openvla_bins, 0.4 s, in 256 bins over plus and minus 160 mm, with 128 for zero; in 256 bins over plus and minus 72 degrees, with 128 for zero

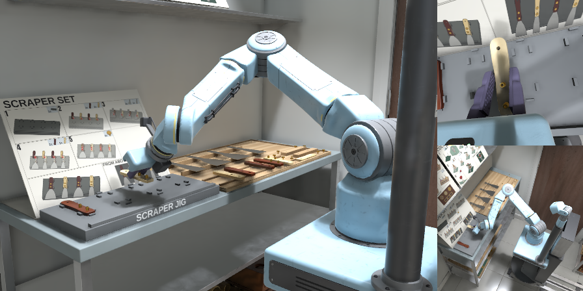R -194 64 1084, -56 57 61, 65 -16 74, 23. Base. Camera 363, 0 -98 -20

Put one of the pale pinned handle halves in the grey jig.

93 152 104 128 128 128 0 128 128 128
